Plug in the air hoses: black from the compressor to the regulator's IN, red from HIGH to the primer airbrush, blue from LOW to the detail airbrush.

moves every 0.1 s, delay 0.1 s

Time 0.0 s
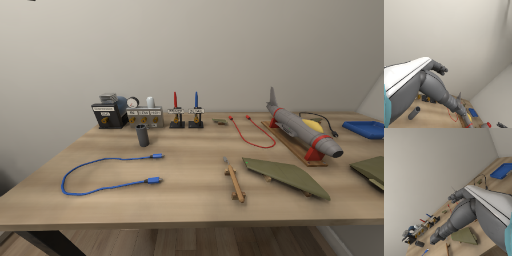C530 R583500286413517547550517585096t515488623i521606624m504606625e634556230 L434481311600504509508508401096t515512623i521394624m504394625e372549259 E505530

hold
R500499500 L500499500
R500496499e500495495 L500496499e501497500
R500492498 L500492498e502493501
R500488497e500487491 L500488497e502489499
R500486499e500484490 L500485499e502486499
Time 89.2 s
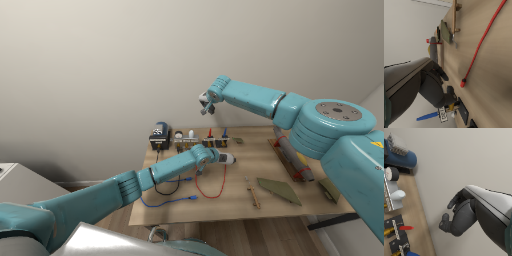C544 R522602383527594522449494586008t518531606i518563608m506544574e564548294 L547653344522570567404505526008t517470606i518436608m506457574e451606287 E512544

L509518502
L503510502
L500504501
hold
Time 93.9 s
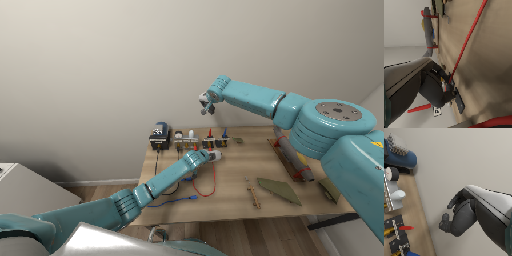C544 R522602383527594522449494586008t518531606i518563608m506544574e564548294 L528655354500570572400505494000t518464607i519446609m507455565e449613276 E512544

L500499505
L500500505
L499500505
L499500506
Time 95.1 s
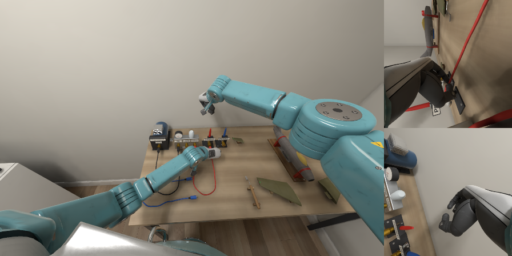C544 R522602383527594522449494586008t518531606i518563608m506544574e564548294 L527655357502573569400505497000t519464606i520446608m507455564e448611281 E512544

L497498511501505500500i503516489
L497499512501505500500
L497498512501505500500t501485492i503515490
L496498514501504500500
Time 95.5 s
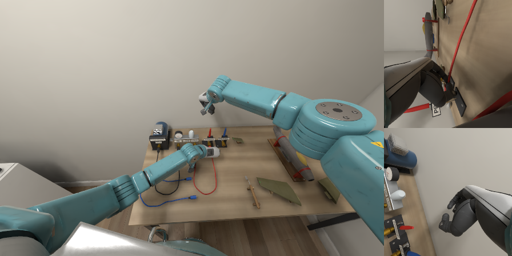C544 R522602383527594523449494586008t518531606i518563608m506544574e564548294 L527655359507573568400505505000t519462604i519447607m507455563e445608286 E512544

L496498514501504500500
L496497515501503500500
hold
L499498510
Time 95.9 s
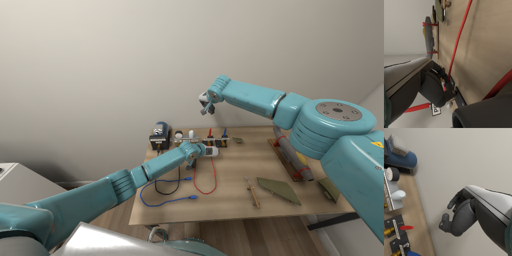C544 R522602383527594523449494586008t518531606i518563608m506544574e564548294 L527655360510573568401505509000t519462604i520447607m507455563e443606289 E512544

L501498503
L502498499
L503499497
L502499496
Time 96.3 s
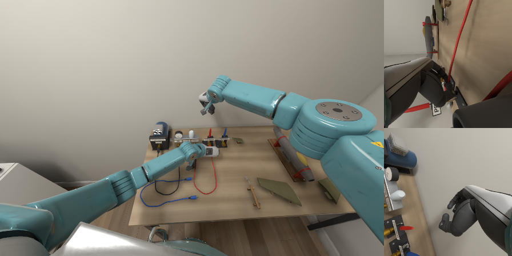C544 R522602383527594522449494586008t518531606i518563608m506544574e564548294 L528655359510572569401505509000t519462605i519447608m507455563e444606287 E512544

Lt500487494i502513492m500499499
Lt501486493i503514491
Lt501485492i503515490
L502500498t501485491
hold
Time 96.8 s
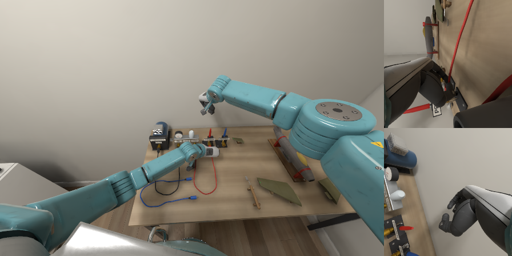C544 R522602383527594522449494586008t518531606i518563608m506544574e564548294 L528655359510572568401505509000t519462606i519447608m507454563e444607287 E512544

R500501499e501504500
R499505496500504500500e500508500 L501500497t500490494i502509493m500501503
R499509493500509500500e498511500 L501500496t499500500i500498498m500500504
R498512490500515500500e494511499 L501500495t499506501i499490499m500503508e501503495
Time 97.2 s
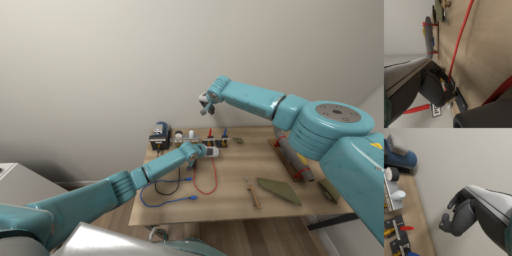C544 R521603382527594521452494588008t518531606i518563608m506544574e564551294 L528655359510572569401505509000t519463606i519447608m507455564e444607287 E512544

R498514489500518500500e489513499 L501498494t498508502i498489500m499500507e500504494
R498514489500519500500e486512499 L501488493t499508501i498491500m499500506e497504495
R498513491500519499500 L499479492500501500500t499503499i499497500m500500504e491502498
R498512491500517499500 L493474488497507499500t500500499m500500502e478496505
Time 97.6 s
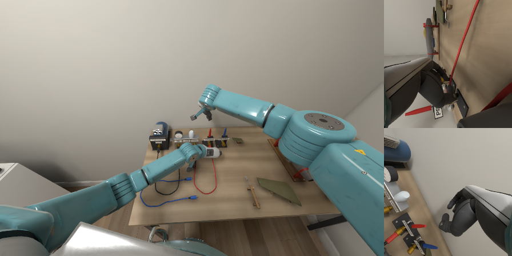C544 R521609377532594513476494597008t518531606i518563608m506544574e559555293 L528652356510572569401505509010t517471607i518436608m506456572e442608285 E512544

R498511491500515500500 L486474483494514499500m500500502e466487514
R499510492500512500500 L476477478492521499500m500500501
R498509494500508500500 L469481475490527500500
R499505496500504500500 L465485475488531501500
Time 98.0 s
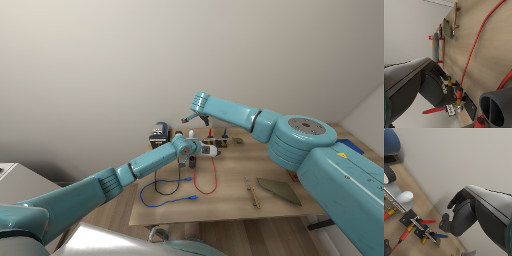C544 R520613374534594507496494600008t518531606i518563608m506544574e554558293 L521642348525577558405508531008t517470606i518436608m506456574e425600292 E512544

L467489476488532502500
L469496476489533504500
L470502477491534506500
L471509478492533508500
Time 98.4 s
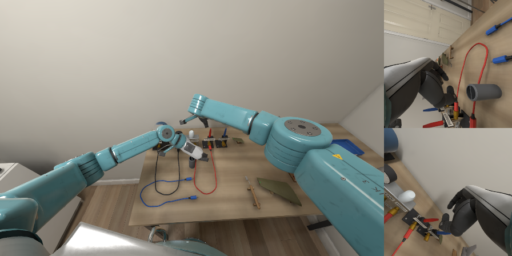C544 R520614373534594506498494600008t518531606i518563608m506544574e554558293 L509639336542586530428511568008t517470606i518436608m506456574e419592298 E512544

L472515478493532510500
L474521478496531512500
L476525479498529513500
L479527481500523512500
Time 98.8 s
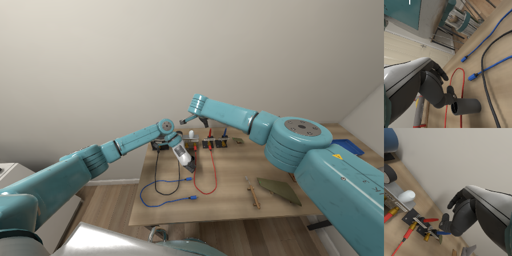C544 R520614373534594506498494600008t518531606i518563608m506544574e554558293 L497646326537593505463509593008t517470606i518436608m506456574e425590302 E512544

L484526484501517510500
L491523489501510507500
L496519494500505504500
L499512497
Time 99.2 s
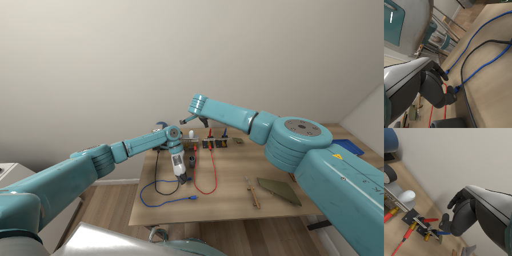C544 R520614373534594506498494600008t518531606i518563608m506544574e554558293 L491656320525597499483505598008t517470606i518436608m506456574e429591301 E512544

R500501500
hold
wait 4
L500499501
hold
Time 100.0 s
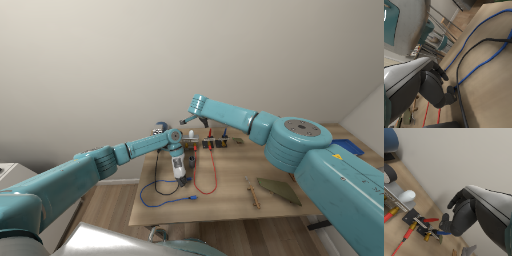C544 R520614373534594506498494600008t518531606i518563608m506544574e554558293 L491658320525597499484505599008t517470606i518436608m506456574e429592301 E512544

hold
hold
L501504500
L503508500
L504511500
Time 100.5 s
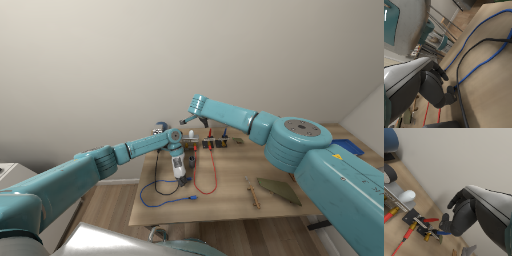C544 R520614373534594506498494600008t518531606i518563608m506544574e554558293 L491659320525597499484505599008t517470606i518436608m506456574e430592301 E512544

L504510500
L502510500
L501510500
L501509500
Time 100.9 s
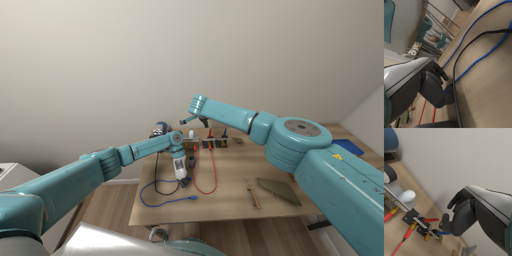C544 R520614373534594506498494600008t518531606i518563608m506544574e554558293 L492664320525597499484506599008t517470606i518436608m506456574e433593301 E512544

L501507500t500498500i500503500
L501504501t500495500i500505500
L501502500
Li500505500
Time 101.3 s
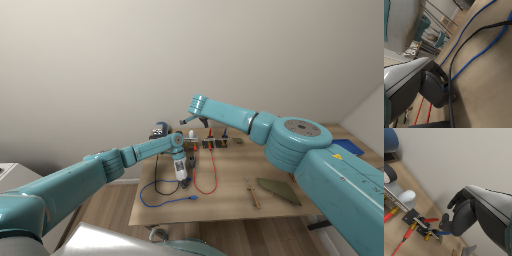C544 R520614373534594506498494600008t518531606i518563608m506544574e554558293 L493666320525597499484505599004t517467606i518439608m506456574e435594301 E512544

Li501505500
hold
Lt501498500i501505500
Li500504500
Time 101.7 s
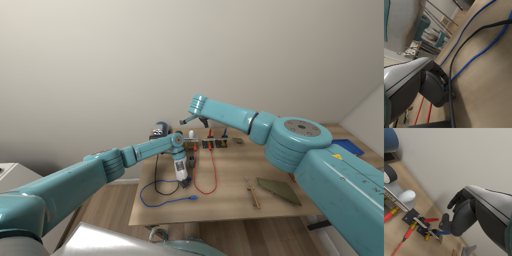C544 R520614373534594506498494600008t518531606i518563608m506544574e554558293 L493666320525597499484505599000t517465606i519444607m506456574e435594301 E512544

Lt501502500i499500500
Lt500499499i500502499m500500499
Lt501495498i501505498m500500497
Lt501493497i501506497
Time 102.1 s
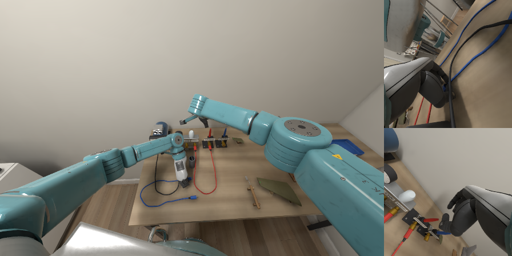C544 R520614373534594506498494600008t518531606i518563608m506544574e554558293 L493666320525597499484505599000t518465606i519446607m506456574e435594301 E512544

Lm500500497
Lm500500497
L498496501500499500500m500500497
L497488502500497500500m500500497
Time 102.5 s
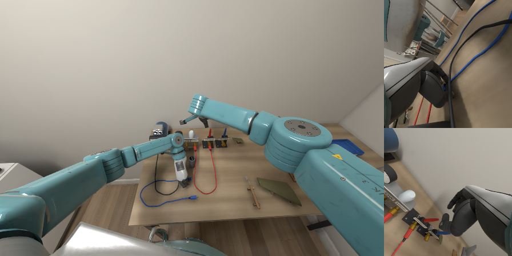C544 R520614373534594506498494600008t518531606i518563608m506544574e554558293 L493666320525597499484505599000t518463605i519446607m506456570e434594301 E512544

L496479504500492500500t500497499i500504499m500500497
L496473506500483500500t500498500i500502500m500500497
L497472508500477500500t500498499m500500497
L499474509500474499500i501503499m500499499e469493495
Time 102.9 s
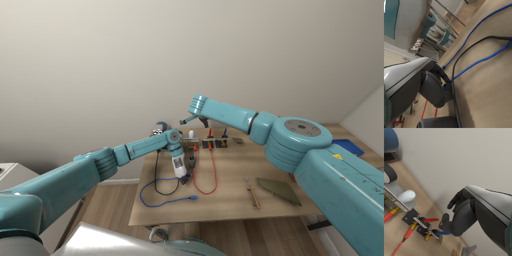C544 R520614373534594506498494600008t518531606i518563608m506544574e554558293 L491657322524597503467505594000t517464606i519446608m507456566e424592300 E512544

L501476510500473499500
L502478511500472500500t501496498i501504498
R500500500 L503481512499472500500
L503484515500472499500
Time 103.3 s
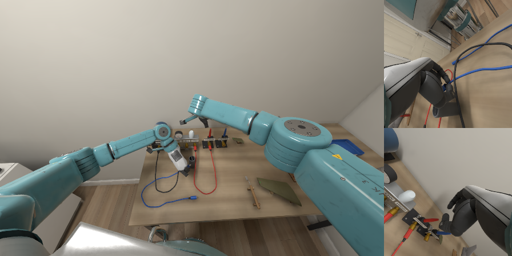C544 R520615373534594506498494600008t518531606i518563608m506544574e554558293 L492647327521597513433505574000t518464606i519447608m507455565e414590297 E512544

L502487517500472499500
L502489519500472500500i500503499
L503491521500473500500
L503495523500473499500
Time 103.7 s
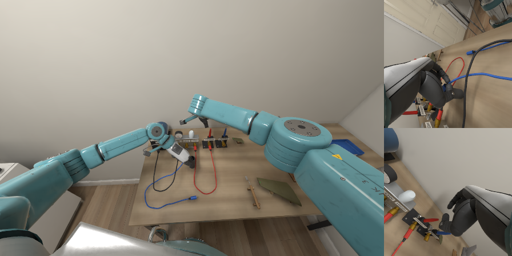C544 R520614373534594506498494600008t518531606i518563608m506544574e554558293 L492642335514597520409505542000t518464606i519447608m507455565e409589295 E512544

L503499524500473499500
L503503526500474500500i501503498
L504509525500478500500
L503515521500483500500i501504498
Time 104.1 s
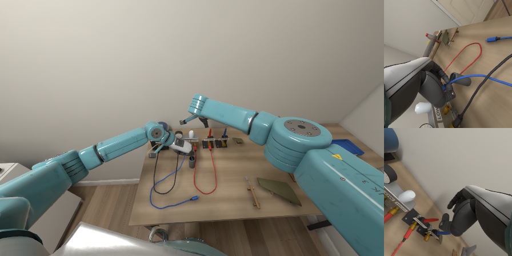C544 R520614373534594506498494600008t518531606i518563608m506544574e554558293 L493643347506597524400505502000t518464606i519447608m507455565e411591295 E512544

L503521515500490500500t500495498m500500499
L502526509t501494497i501505497m500500498
L502526504t500495498
L501521502t500497499i500503499
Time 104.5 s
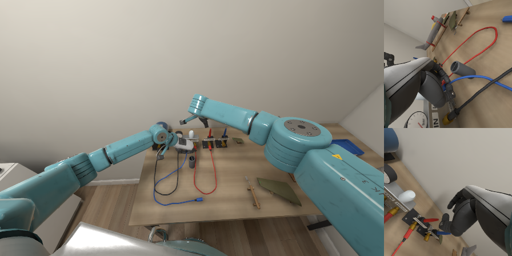C544 R520614373534594506498494600008t518531606i518563608m506544574e554558293 L494651351503597524400505493000t518464606i520447608m507455564e416594294 E512544

L500513501m500500501
L500506500
Li500503498m500500502
hold
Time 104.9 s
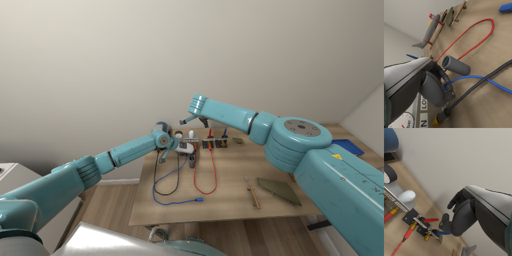C544 R520614373534594506498494600008t518531606i518563608m506544574e554558293 L494656351503597524400505493000t517464607i519447609m507455565e417595294 E512544

hold
L499499502499496500500
L498499504497494500500
L499499505
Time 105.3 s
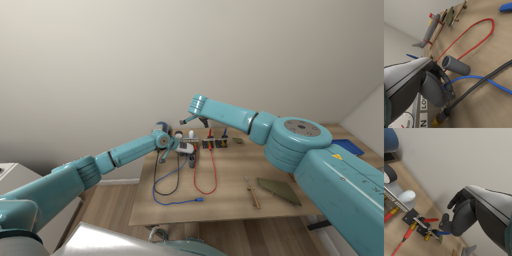C544 R520614373534594506498494600008t518531606i518563608m506544574e554558293 L494656352503597523401505490000t517464607i519447608m507455566e418595294 E512544

L499499506499498500500
L499500507
L499500507500500500500
hold
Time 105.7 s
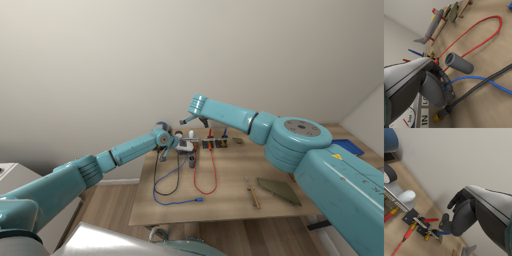C544 R520614373534594506498494600008t518531606i518563608m506544574e554558293 L494656354502598521401505487000t517464606i519447608m507455566e419595295 E512544

Lt501495498i501504498
Li501505498m500500499
Lt500494497i501505497m500500498
Lt500493497i501506497
L499499505500501500500t501489494i502509494
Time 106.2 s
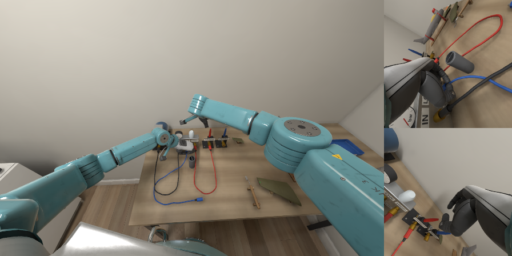C544 R520614373534594506498494600008t518531606i518563608m506544574e554558293 L494656354502598521401505488000t518464606i519447608m507455564e419595295 E512544

L499499508500504500500t502484491i503514491
L500499510500505500500t502484491
L500498511501505500500i503514491
L498498512501505500500t501484491m500500499
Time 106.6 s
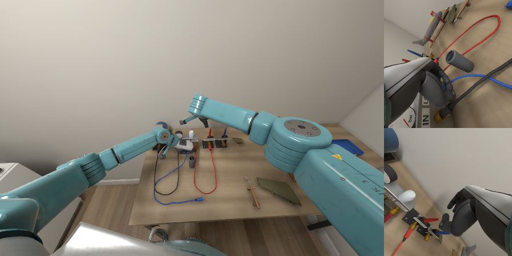C544 R520614373534594506498494600008t518531606i518563608m506544574e554558293 L494656356503598520400505493000t519463606i519448607m507455564e421594297 E512544

L497498513501505500500
L498497514501504499500
L498496516501504499500
L497496516501503500500
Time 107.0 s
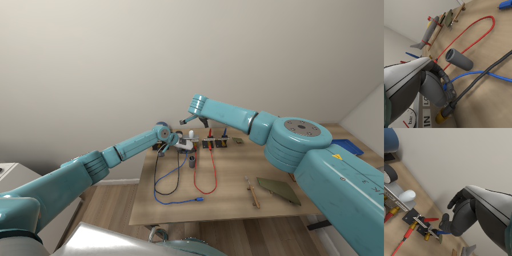C544 R520614373534594506498494600008t518531606i518563608m506544574e554558293 L494656357505598520400505500000t521463606i519448607m507455563e423594299 E512544

hold
L497499510
L499500505
L500500500e495498501
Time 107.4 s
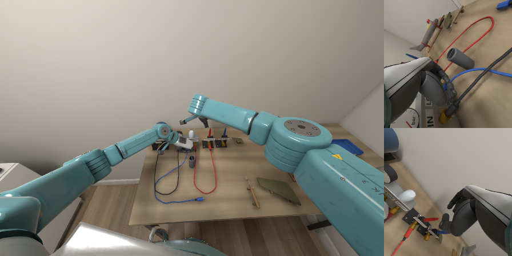C544 R520614373534594506498494600008t518531606i518563608m506544574e554558293 L494656358505598521400505503000t521463606i519447608m507455563e423593299 E512544

L500501498
L500501497
hold
Lt500486492i503513491m500499500
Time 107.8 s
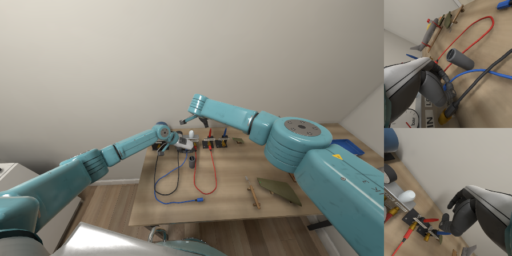C544 R520614373534594506498494600008t518531606i518563608m506544574e554558293 L494655356505598521400505502000t520463606i519447608m507455563e422593298 E512544

Lt500488494i503511493
Lt500487493i503512492
R502499499 Lt500486492i503513491
R512496497 L501501498t500491495i502508494m500500502
R526492495 L501501497t499500500i500497498m500502507
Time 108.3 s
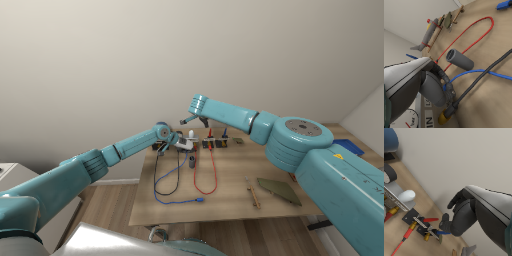C544 R522614372534594506498494600008t518531606i518563608m506544574e557557293 L494656356505598521400505502000t519463606i519447608m507455563e422593298 E512544

R543491494 L501501496t499506501i499490500m500501507
R555493493 L501498495t499508502i499490500m499501508
R561501496e553497491 L501488494t499508502i499491501
R562510500e545500489 L500477491501502499500t499503499i499497500m500501504
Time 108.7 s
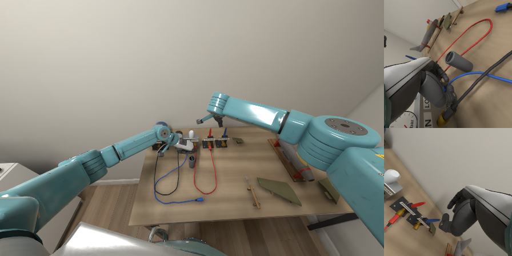C544 R543612370534594507498494600008t518531606i518563608m506544574e578556291 L494654354505598521400505502008t518470608i518437608m506456572e420593298 E512544

R559518505e535504489 L501471482502508498500t500500499m500500502
R555524508 L502470473504515496500
R546525510 L503471464507522494500
R537524509 L504473459508528492500
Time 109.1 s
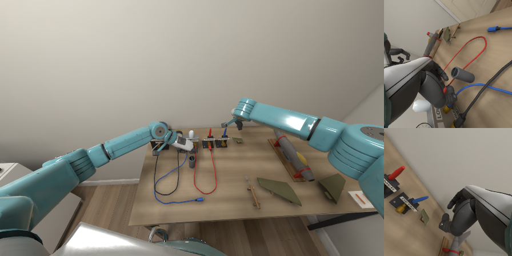C544 R565620373534594506498494600008t518531606i518563608m506544574e590559287 L496641344515596525403509522008t518470607i518436608m506457574e411590295 E512544

R526520508 L504478456509531491500
R519515506 L504485457509532491500
R510508504 L505495457510532490500
L505504457510532490500
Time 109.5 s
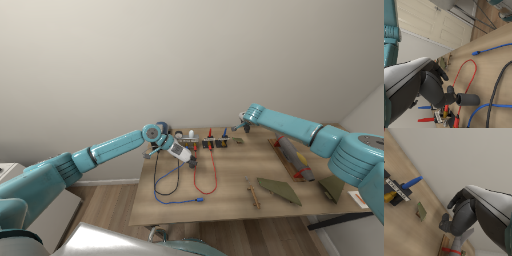C544 R574627376534594506498494600008t518531606i518563608m506544574e590563285 L499635326539588526424514564008t518470607i518436608m506457574e406590291 E512544

L504513458510531490500
L505520461510531489500
L505528463509530489500
L505532465509527490500
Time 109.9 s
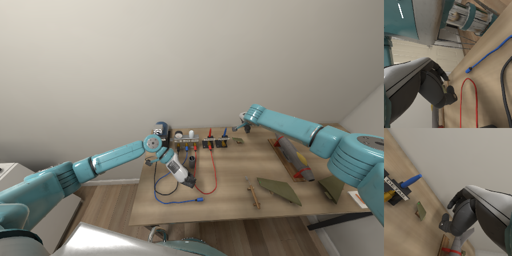C544 R574627376534594506498494600008t518531606i518563608m506544574e590563286 L501642308561577516462512592008t518470607i518436608m506457574e407596287 E512544

L505532470508522492500
L506530476506517493500
L506526484504511496500
L505521491502505498500
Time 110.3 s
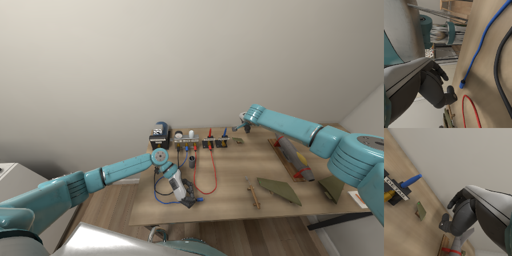C544 R574627376534594506498494600008t518531606i518563608m506544574e590563286 L504654297572570505487506599008t518470607i518436608m506457574e413602284 E512544

L502511496
L501504499
hold
hold
hold
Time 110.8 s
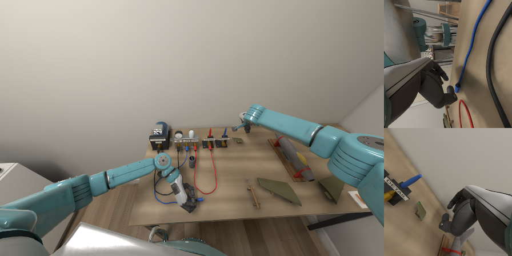C544 R574627376534594506498494600008t518531606i518563608m506544574e590563286 L505657296572569505488505599008t518470607i518436608m506457574e414603283 E512544

L501504500
L503508500500501500500e505500503
L504510500
L504509501
L503510501
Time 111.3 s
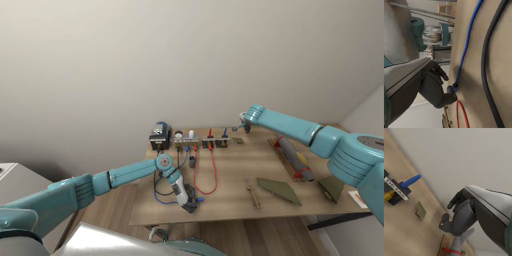C544 R574627376534594506498494600008t518531606i518563608m506544574e590563286 L506660297572569504489506599008t518470607i518436608m506457574e416603284 E512544

L502510501
L501508500
L500506500t500497500i500503500
L500504500t500495500i501505500
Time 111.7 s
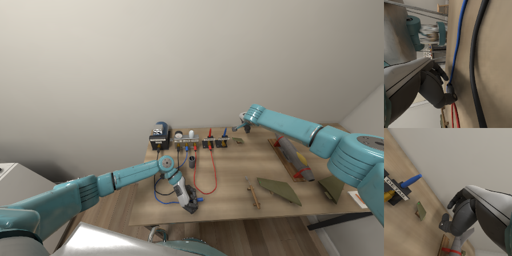C544 R574627376534594506498494600008t518531606i518563608m506544574e590563286 L507664297572569504489505599008t518470607i518436608m506457574e418605283 E512544

L500503500
Li501505500
Li500505500
Lt501499500i500505500
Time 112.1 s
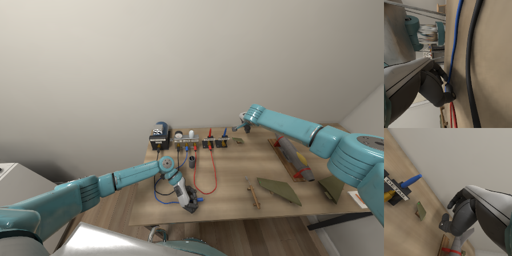C544 R574627376534594506498494600008t518531606i518563608m506544574e590563286 L507664297572569504489505599001t517465606i519441608m506457574e419605283 E512544

Lt501498500i501505500
Lt501497500i501505500
Li501505500
Lt501500499i500502499
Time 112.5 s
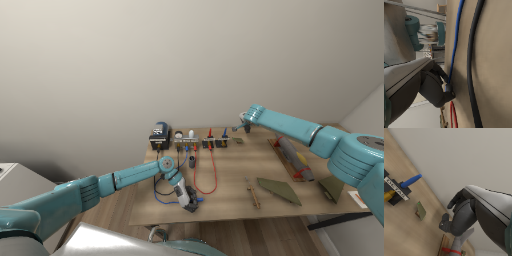C544 R574627376534594506498494600008t518531606i518563608m506544574e590563286 L507664297572569504489506599000t517464607i519445608m506457574e419605283 E512544

Lt501497497i501505497m500500498
Lt501493497i501507496m500500497
Lt501493497m500500497
Lm500500497
